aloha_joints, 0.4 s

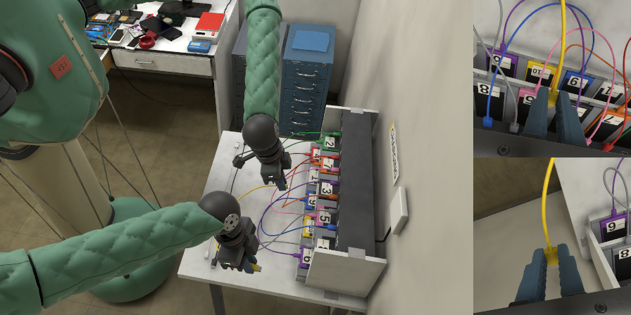R joints 109 62 -124 113 -106 60 -120, 759 -389 233, 31 -2 -95, 8 100 0, 15. L joints 98 12 -110 95 -103 71 -88, 795 -135 228, 30 3 -95, -9 100 0, 11. Torso joints 802. Base. Camera 842 -772 1080, -17 63 -76, 97 23 -3
[1.709, 0.213, -1.925, 1.656, -1.796, 1.231, -1.536, 0.10, 1.904, 1.086, -2.171, 1.981, -1.850, 1.053, -2.089, 0.13, 0.802, 0.000, 0.000, 0.000]

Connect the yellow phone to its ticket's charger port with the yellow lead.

[1.616, 0.150, -1.963, 1.525, -1.857, 1.147, -1.614, 0.00, 1.905, 1.092, -2.165, 1.937, -1.794, 1.021, -2.261, 0.00, 0.803, 0.000, 0.000, 0.000]
